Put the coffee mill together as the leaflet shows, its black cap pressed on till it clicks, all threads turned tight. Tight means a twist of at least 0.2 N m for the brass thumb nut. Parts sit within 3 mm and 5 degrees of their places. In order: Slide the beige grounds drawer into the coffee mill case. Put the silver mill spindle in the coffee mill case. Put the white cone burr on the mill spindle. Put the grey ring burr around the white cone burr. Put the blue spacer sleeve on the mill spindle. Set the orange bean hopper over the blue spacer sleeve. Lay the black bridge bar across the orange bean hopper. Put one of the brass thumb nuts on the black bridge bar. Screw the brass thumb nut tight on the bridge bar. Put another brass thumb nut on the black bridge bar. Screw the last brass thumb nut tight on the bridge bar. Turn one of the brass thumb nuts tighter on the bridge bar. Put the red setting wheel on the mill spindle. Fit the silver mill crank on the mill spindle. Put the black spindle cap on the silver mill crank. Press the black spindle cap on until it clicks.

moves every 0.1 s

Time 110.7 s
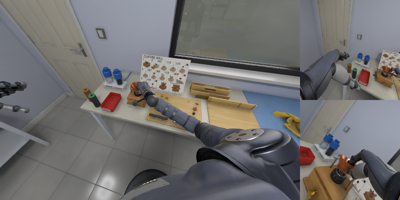C549 R480632391472575559469434569000t515541624i524554625m508555626r490543556l478542551e568620302 L383568313553565554550528418096t515512623i521394624m504394625r487393622l472396602e377595205 E476549

R500506500t504523490m497485492
R500502500
hold
hold
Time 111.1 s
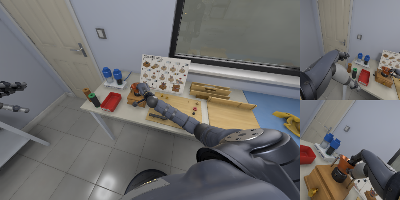C549 R480633391472575560469434569000t515541624i524555625m506555626r490543556l478542551e568621301 L383568313553565554550528418096t515512623i521394624m504394625r487393622l472396602e377595205 E476549

hold
R502503499505500502500
R503508499510500505500
R502509498e494511482
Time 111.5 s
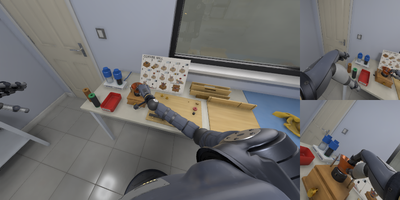C549 R480635391469569565472428563000t515541624i524555625m506554626r490543556l478542551e566624296 L383568313553565554550528418096t515512623i521394624m504394625r487393622l472396602e377595205 E476549

R500505498e498503494
R500502500501500500500e499501499
R500503500
R500503500
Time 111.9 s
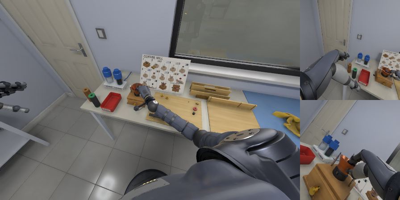C549 R480637391469568566472427562000t515541624i524555625m506554626r490543556l478542551e566625294 L383568313553565554550528418096t515512623i521394624m504394625r487393622l472396602e377595205 E476549

R500503500
R500503499
R500502499
R500502500
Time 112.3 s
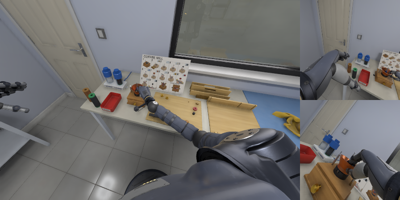C549 R480638391469568566472427562000t515541624i524555625m506554626r490543556l478542551e565626293 L383568313553565554550528418096t515512623i521394624m504394625r487393622l472396602e377595205 E476549

R500502500
hold
hold
hold
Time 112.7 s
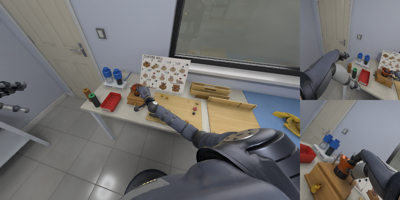C549 R480638391469568566472427562000t515541624i524555625m506554626r490543556l478542551e565626293 L383568313553565554550528418096t515512623i521394624m504394625r487393622l472396602e377595205 E476549

Rt502512496i498494498m499493496
Rt500499500i500499500m500499500
Rt500498500i500501500m500501500
Rt500497500i500502500m500502500
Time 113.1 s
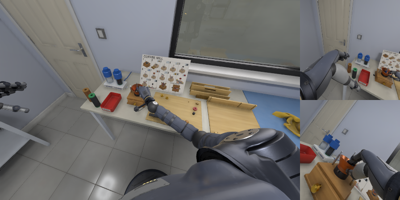C549 R480638391469568566472427562003t515538624i524556626m506556627r490543556l478542551e565626293 L383568313553565554550528418096t515512623i521394624m504394625r487393622l472396602e377595205 E476549

Rt500497499i500504499m500503499
Rt500492500i500508499m500508499r500499502l500499501
Rm500508499r501496503l501498505
Ri500504501m500505500r500499505l500499504
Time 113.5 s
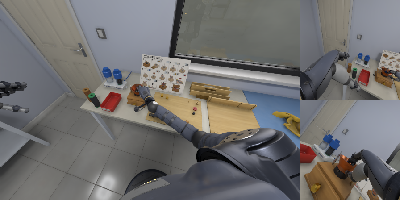C549 R480639391469568566472427562017t514531624i524563625m506564625r490541558l478540553e565626293 L383568313553565554550528418096t515512623i521394624m504394625r487393622l472396602e377595205 E476549

Ri500501501m500501500r500499504l501498504
Rr500500506l501499504
Rr500499505l501499504
Rr500500504l500501503
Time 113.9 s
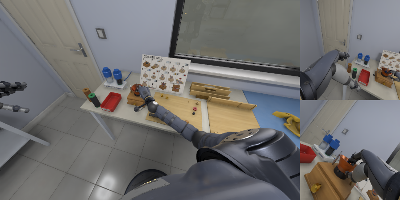C549 R480639391469568566472427562018t515530624i524564626m506564625r490540564l479539558e565626293 L383568313553565554550528418096t515512623i521394624m504394625r487393622l472396602e377595205 E476549

Rr500500502l500500501
Rl500500501
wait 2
R503487494
R506474487
